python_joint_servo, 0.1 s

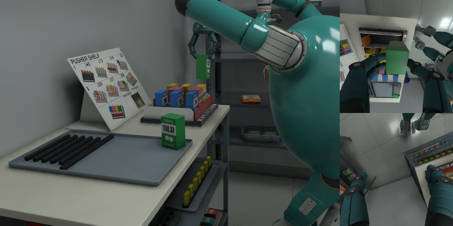R joints 113 83 -52 131 125 -103 -9, 310 -207 247, 0 -1 -100, 0 100 -1, 126, tips 0 -75 146, 12 74 147, -12 74 147. L joints 131 40 -84 83 -63 101 -89, 462 29 233, -6 14 -99, -94 -35 1, 40, tips 0 29 145, 12 -27 147, -12 -28 146. Torso joints 439. Base. Camera -387 1252 400, 63 -73 -27, -77 -64 -4
right.servo_j([1.969, 1.449, -0.912, 2.288, 2.185, -1.800, -0.160])
right.gripper.move(0.126)
right.move_thumb(0.000, -0.075, 0.146)
right.move_index(0.012, 0.074, 0.147)
right.move_middle(-0.012, 0.074, 0.147)
left.servo_j([2.291, 0.707, -1.461, 1.444, -1.102, 1.759, -1.555])
left.gripper.move(0.040)
left.move_thumb(0.000, 0.029, 0.145)
left.move_index(0.012, -0.027, 0.147)
left.move_middle(-0.012, -0.028, 0.146)
torso.move(0.439)
base.move(0.000, 0.000, 0.000)

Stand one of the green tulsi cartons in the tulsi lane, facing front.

right.servo_j([1.969, 1.450, -0.911, 2.288, 2.185, -1.800, -0.161])
left.servo_j([2.236, 0.705, -1.474, 1.501, -1.146, 1.695, -1.529])
left.gripper.move(0.025)
left.move_thumb(0.000, 0.019, 0.143)
left.move_index(0.012, -0.018, 0.145)
left.move_middle(-0.012, -0.019, 0.144)
